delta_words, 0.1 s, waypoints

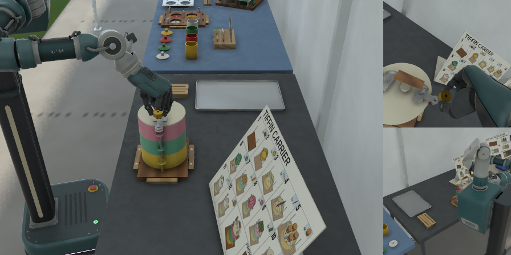R -99 634 977, -1 100 0, 98 1 -18, 11, tips 15 28 124, 15 64 125, 6 45 63, -11 43 56, -22 42 51. Base. Camera 867, -1 58 82, 100 1 0

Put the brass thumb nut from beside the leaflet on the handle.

R right 1 down 10 cw 1 close 11t501515495i502485495m500500500r500500500l501499501 B501500500
